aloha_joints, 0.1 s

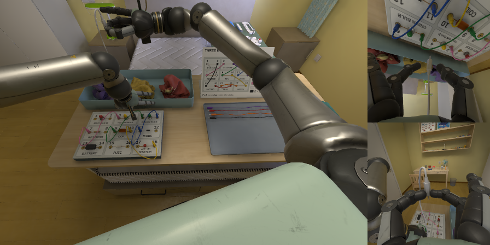R joints 75 30 -56 76 -37 37 156, 675 48 496, 7 100 1, 100 -7 0, 5, tips 0 -13 129, 23 82 143, 0 9 130, -23 92 138. L joints 97 20 -103 95 -72 -24 78, 644 66 182, 50 3 -87, -6 100 -1, 32, tips 0 25 145, 23 -103 129, 0 -24 147, -23 -103 129. Torso joints 768. Base. Head -18 54. Camera 126 -25 685, 55 -19 -81, -32 -95 0
[1.688, 0.344, -1.802, 1.656, -1.254, -0.422, 1.355, 0.25, 0.000, 0.025, 0.145, 0.023, -0.103, 0.129, 0.000, -0.024, 0.147, -0.023, -0.103, 0.129, 1.315, 0.516, -0.977, 1.325, -0.651, 0.650, 2.731, 0.04, 0.000, -0.013, 0.129, 0.023, 0.082, 0.143, 0.000, 0.009, 0.130, -0.023, 0.092, 0.138, 0.768, 0.000, 0.000, 0.000, -0.323, 0.944]

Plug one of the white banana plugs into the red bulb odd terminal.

[1.689, 0.420, -1.803, 1.696, -1.156, -0.390, 1.129, 0.25, 0.000, 0.026, 0.145, 0.023, -0.103, 0.129, 0.000, -0.024, 0.147, -0.023, -0.102, 0.129, 1.315, 0.515, -0.977, 1.325, -0.651, 0.650, 2.731, 0.00, 0.000, -0.011, 0.127, 0.023, 0.082, 0.144, 0.000, 0.004, 0.126, -0.023, 0.091, 0.139, 0.768, 0.000, 0.000, 0.000, -0.321, 0.944]
